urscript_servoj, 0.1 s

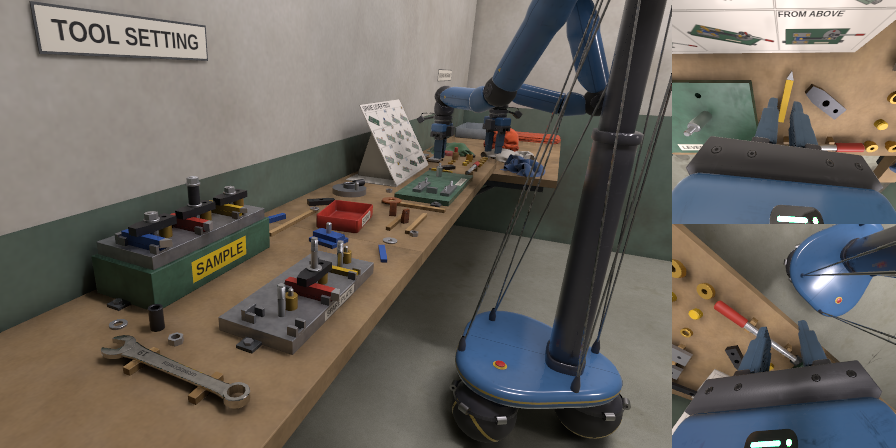R joints 5 -30 131 0 -101 -58, 250 -231 100, 0 0 -100, -79 61 0, 40. L joints -46 28 62 0 -91 -145, 440 -160 69, 0 1 -100, -19 -98 -1, 20. Torso joints 826. Base. Camera 54 1572 375, 41 -85 -33, -90 -44 3
servoj([0.0867, -0.5201, 2.2883, -0.0010, -1.7711, -1.0057]) # right
rq_move(147) # right
servoj([-0.8080, 0.4906, 1.0858, -0.0029, -1.5827, -2.5256]) # left
rq_move(201) # left
set_torso([0.826])
set_base([0.000, 0.000, 0.0000])

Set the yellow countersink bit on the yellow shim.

servoj([0.0853, -0.5204, 2.2888, -0.0007, -1.7712, -1.0042]) # right
servoj([-0.8110, 0.4994, 1.0388, -0.0001, -1.5389, -2.5226]) # left
set_base([0.000, 0.000, -0.0001])
